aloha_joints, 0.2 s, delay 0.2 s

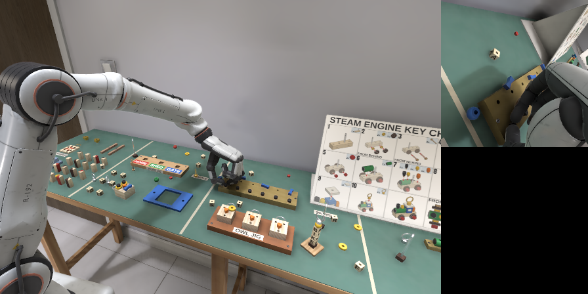R joints 20 19 97 -65 71 51, 554 -328 22, -27 -7 -96, 27 -96 0, 0, tips 25 51 155, 27 78 158, 9 62 99, -14 57 88, -30 57 79. Torso joints 364. Camera -124 -455 530, 87 19 -45, 23 -97 2
[0.353, 0.339, 1.689, -1.130, 1.244, 0.891, 0.00, 0.025, 0.051, 0.155, 0.027, 0.078, 0.158, 0.009, 0.062, 0.099, -0.014, 0.057, 0.088, -0.030, 0.057, 0.079, 0.364]

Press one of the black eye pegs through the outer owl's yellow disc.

[0.352, 0.331, 1.680, -1.128, 1.259, 0.872, 0.00, 0.026, 0.059, 0.152, 0.027, 0.071, 0.154, 0.009, 0.062, 0.092, -0.014, 0.059, 0.082, -0.031, 0.059, 0.074, 0.364]
